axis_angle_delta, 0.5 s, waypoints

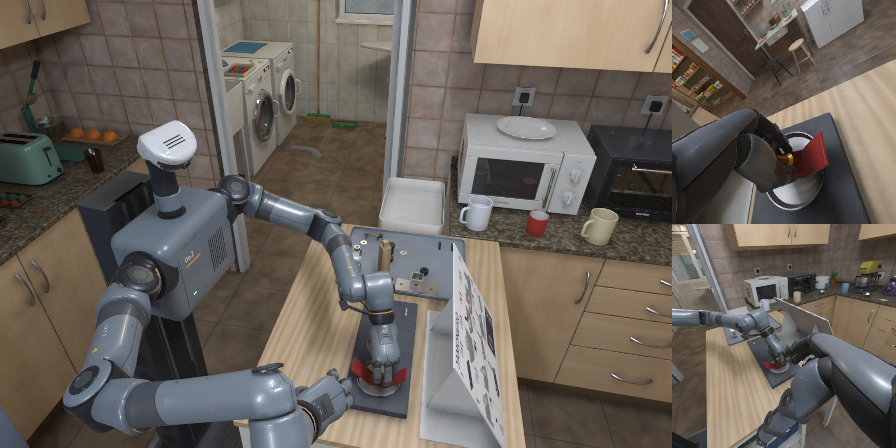R 544 -320 299, -49 42 -76, 66 75 0, 96, tips 17 -13 122, 29 106 123, 6 107 125, -18 107 121. L 616 -54 55, 0 1 -100, -48 88 1, 18, tips 18 -28 124, 25 -63 125, 6 -63 124, -13 -40 66. Base. Camera 755 -775 1005, -27 78 -56, 95 32 0

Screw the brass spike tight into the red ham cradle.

right position: 0.1 -0.1 -0.1; thumb: 0.0 0.0 0.0; index: 0.0 0.0 0.0; middle: 0.0 0.0 0.0; ring: 0.0 0.0 0.0
left position: 0.1 0.0 0.1; rotation: -0.01 0.01 -1.00 42.3; gripper: 0.2; thumb: 0.0 -2.1 -0.8; index: -0.1 1.1 -0.4; middle: 0.0 0.9 -0.3; ring: 0.0 0.0 -0.6
base: 0.0 0.0 0.0
